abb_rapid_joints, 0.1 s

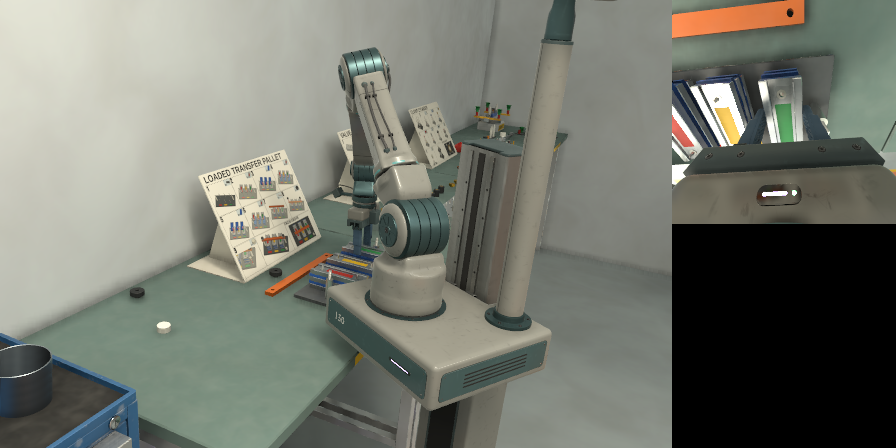R joints 96 42 -23 109 23 36 -72, -138 -432 71, -1 5 -100, -87 -50 -1, 52. Torso joints 602. Base. Camera 806 856 691, -52 -79 -33, -85 53 7
MoveAbsJ [96.1,41.6,-22.6,109.3,22.5,35.9,-72.4], vmax, fine, tool0;
g_MoveTo 51.8;
Set_torso [602.4];
Set_base [0.0,0.0,0.0];

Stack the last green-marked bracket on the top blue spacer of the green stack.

MoveAbsJ [96.3,42.0,-22.4,109.3,22.7,35.4,-72.5], vmax, fine, tool0;
g_MoveTo 42.1;
